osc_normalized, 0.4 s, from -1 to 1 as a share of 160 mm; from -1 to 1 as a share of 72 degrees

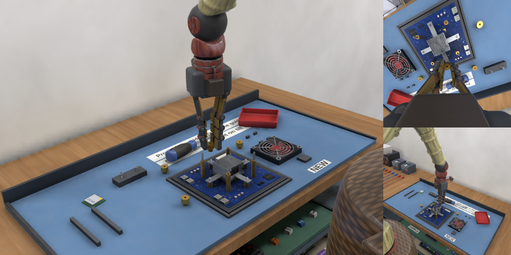R 530 144 97, 1 0 -100, 15 99 1, 16. Camera -304 622 596, 80 -41 -43, -48 -88 -4

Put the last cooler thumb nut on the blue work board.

[0.172, -0.127, 0.124, 0.003, 0.004, -0.589, 0.87]
